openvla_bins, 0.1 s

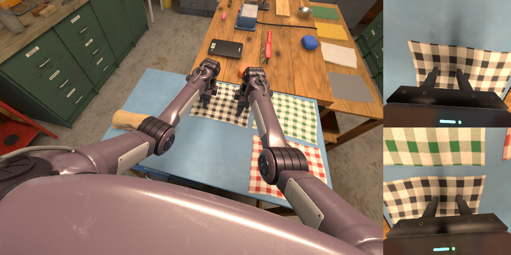R 238 -91 780, 0 52 86, -26 83 -50, 46. L 74 -129 802, 0 51 86, 26 -83 50, 46. Base. Camera 1517, 0 -51 -86

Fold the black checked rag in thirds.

128 129 129 128 128 128 107 128 128 128 128 128 128 107 128 128 128
